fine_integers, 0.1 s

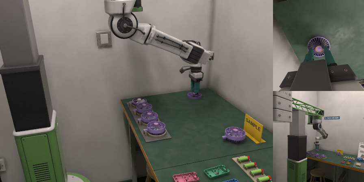R 824 298 46, 0 -1 -100, -1 -100 1, 37. Base. Camera 129 -1095 672, 20 90 -38, 97 -24 -4
82443,29807,4629,31364,-171,-71,3728,0,0,0

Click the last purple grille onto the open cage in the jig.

82328,29753,3786,31441,-174,-42,3727,9,2,1
